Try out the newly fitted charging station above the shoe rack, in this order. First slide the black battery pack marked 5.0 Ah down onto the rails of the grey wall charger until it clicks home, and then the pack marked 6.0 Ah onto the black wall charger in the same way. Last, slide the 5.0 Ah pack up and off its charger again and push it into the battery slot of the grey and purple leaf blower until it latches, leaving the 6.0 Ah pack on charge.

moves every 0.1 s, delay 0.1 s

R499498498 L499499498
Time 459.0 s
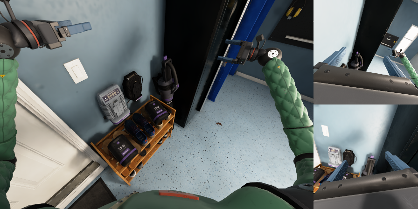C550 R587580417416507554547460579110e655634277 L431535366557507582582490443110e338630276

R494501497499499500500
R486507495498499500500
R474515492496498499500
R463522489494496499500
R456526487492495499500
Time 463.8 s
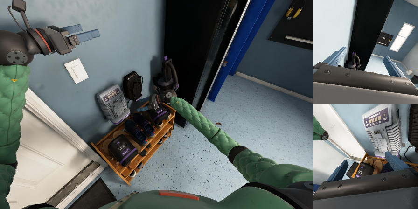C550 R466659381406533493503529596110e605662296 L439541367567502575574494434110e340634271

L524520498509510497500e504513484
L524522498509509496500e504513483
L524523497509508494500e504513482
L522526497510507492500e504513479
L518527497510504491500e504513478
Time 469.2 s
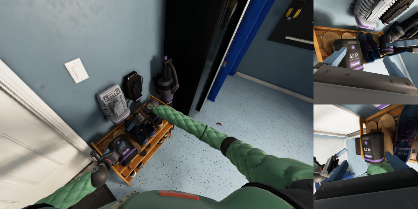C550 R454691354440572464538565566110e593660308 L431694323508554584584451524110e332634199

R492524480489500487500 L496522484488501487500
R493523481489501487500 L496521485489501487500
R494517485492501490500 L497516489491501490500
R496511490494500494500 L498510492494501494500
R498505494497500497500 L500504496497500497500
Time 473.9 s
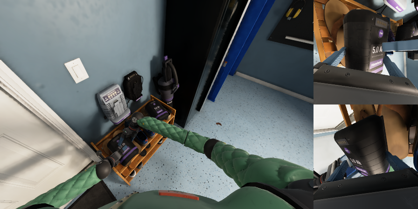C550 R440716340456578455552563557110e577664307 L432718326513570570576448539110e336641207

R491486487497499509500 L514485512508505499500
R492483488498500510500 L514482512509505499500
R492481488499499510500 L515480512510505500500
R492480489499499511500 L516479513511505501500
R493479489499499511500e500507488 L516479513511505501500
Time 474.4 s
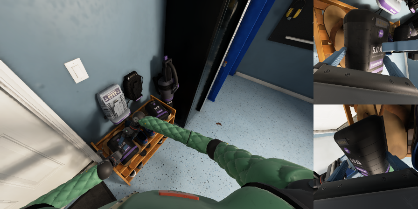C550 R441711341452578459549562561110e581664306 L434713326509567573579451536110e338643206

R493478489499499512500 L516478513510505501500
R493478489499498512500 L516477513510505501500
R493479489499498512500 L516478513511506502500
R493479489499498512500 L516479513511506502500
R493478489499498512500 L516478513511506502500
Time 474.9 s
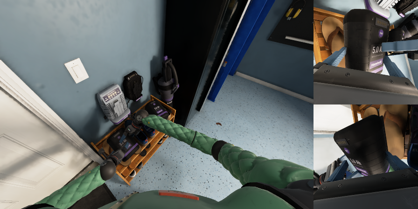C550 R443703342445576466542561567110e588664304 L436706328502561579584456532110e342646205

R493478488499498512500 L516478512510506502500
R493479488499498512500 L516479512510506502500
R493479488500497512500 L516479513510506502500
R493478489500497512500 L516478513510507502500
R493478489499497512500 L515479513510507502500
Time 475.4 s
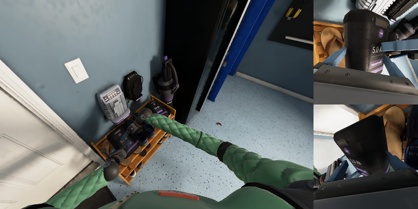C550 R446695344438573472536558573110e594663302 L439698330496554584587461529110e345650204

R493479489499497512500 L515480513510507502500
R492480489500497511500 L515480514510507503500
R492480490500496511500 L514480514509507503500
R492480491500496512500 L514480515509507503500
R492481491500496512500 L514482516509508503500
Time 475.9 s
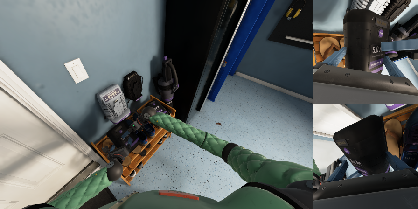C550 R448687346431569478531555577110e598663300 L440691332491546588591467526110e349653205

R491481492500496512500 L513482516509508504500
R491482492500495512500 L513482517509507504500
R491483493500495512500 L513483518509508503500
R491483494500495512500 L513483519509508504500
R489483494500495512500 L511484519509508504500
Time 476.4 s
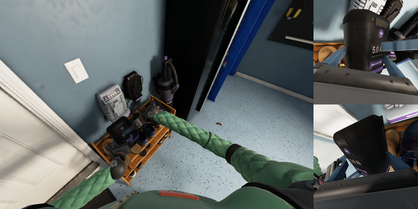C550 R450681349425564484526551582110e602662298 L442685336487537592594473523110e352656207

R489483495501495511500 L511484520508508504500
R489484496501495511500 L511485521508508504500
R489485497501494511500 L511486521508508505500
R488486497501494512500 L510487521508509505500
R488485498501494512500 L509486523508509505500
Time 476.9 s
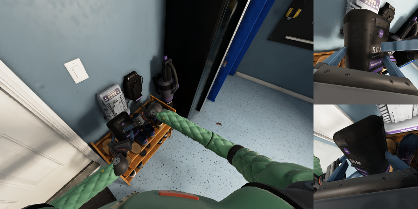C550 R450676355419558489521545587110e603662297 L442680342484527595596481522110e354658210

R487486498501494511500 L509487523508508505500
R487486499501494511500 L509487523508508505500
R487486499501493511500 L509487523507509506500
R487486499502493511500 L509487524507509506500
R487487499502493511500 L509487524507508506500
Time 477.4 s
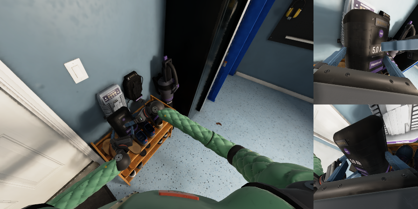C550 R450672361414550493516540590110e603662297 L441677349482517597597488520110e356660214

R487487499502493511500 L509488524507508506500
R487486499502493511500 L509487524507509506500
R487486499502493510500 L508487524506509506500
R487487499502493510500 L508488524506509506500
R487487499502493510500 L509488523506509507500
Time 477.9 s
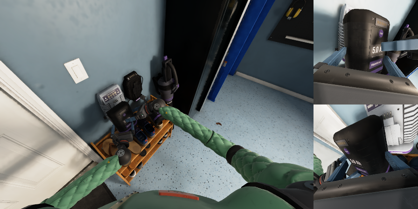C550 R450668369409542497513533594110e601663297 L441673356480507598598496520110e358662219

R487487499503493510500 L509487523506508507500
R487486499503492510500e478508500 L508487524506508507500
R487487499503492510500 L508487524505509507500
R487487499503492510500 L508488524505509507500
R486487499503492510500 L508487523505508507500
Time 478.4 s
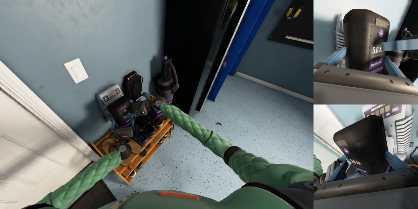C550 R449665376406533501510526596110e598665296 L440670364480496598598503520110e359663224

R486486500503492509500 L509487523505508508500
R486487499504492509500 L508488523505509508500
R487487499504492509500 L508488523504509507500
R487488497503491508500 L508489521503508507500
R487489495502491507500 L509489519503508506500
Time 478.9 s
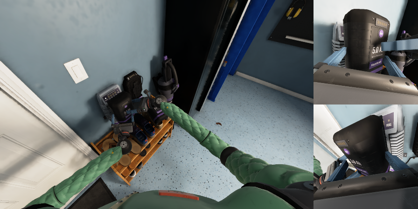C550 R449662383403524503508518598110e594666296 L439667371481486597597510521110e361664230

R487490493502492506500 L509490517502508505500
R487491490501492505500 L509491514501508505500
R487492488
R487493487500491504500 L510494510
hold
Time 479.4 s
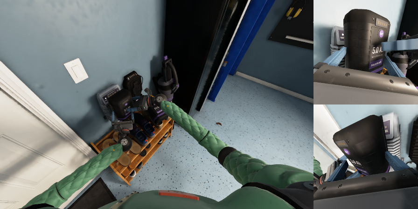C550 R449660385402521504507516598110e593666296 L439665374481482596597513522110e361664231

hold
R483492489500491504500 L506493512e487489517
R479491492 L501492515499508504500
R475490496500491505500 L497491519
R474491497500490505500 L496491520498508505500
